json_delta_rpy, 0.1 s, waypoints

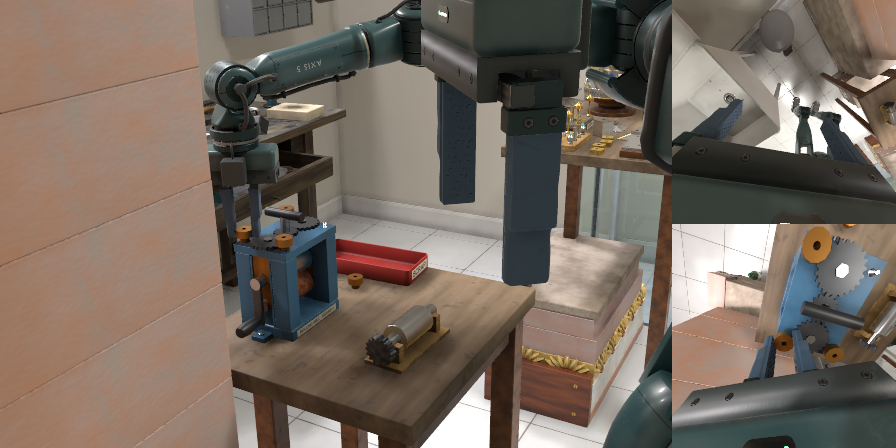R 597 -321 162, 0 0 -100, -98 18 0, 24. L 454 382 415, 0 0 -100, 0 -100 0, 110. Base. Camera 577 769 561, -10 -93 -35, -99 12 -4

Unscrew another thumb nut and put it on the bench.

{"right": {"position": {"x": 0.9, "y": 0.8, "z": -0.5}, "rotation": {"roll": 0.0, "pitch": 0.0, "yaw": 27.1}, "grip": 0.00}, "left": {"position": {"x": 0.3, "y": 0.2, "z": -0.3}}, "base": {"forward": -0.4, "left": -0.1, "turn_left": 0.0}}
